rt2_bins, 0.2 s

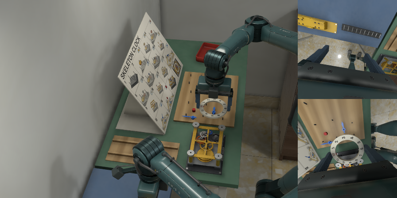R 402 -164 104, -1 -1 -100, -100 -2 1, 99. L 515 307 172, 0 0 -100, 0 -100 0, 110. Base. Camera 323 913 1139, 21 -70 -68, -97 -22 -7

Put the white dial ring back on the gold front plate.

0 130 166 135 128 128 128 50 128 128 128 128 128 128 0 128 128 128
